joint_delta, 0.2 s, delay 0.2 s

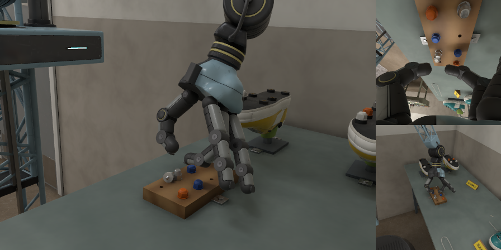R joints -41 42 -26 120 -2 39 32, 534 72 866, -18 -39 -90, 97 -23 -9, 26, tips 0 -26 158, 30 125 157, 0 23 160, -30 124 157. Torso joints 525. Camera 819 -349 1083, -52 80 -30, 83 55 6

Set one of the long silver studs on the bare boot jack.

R435571480456413577674499t500500500i500501500m500500500r500500500
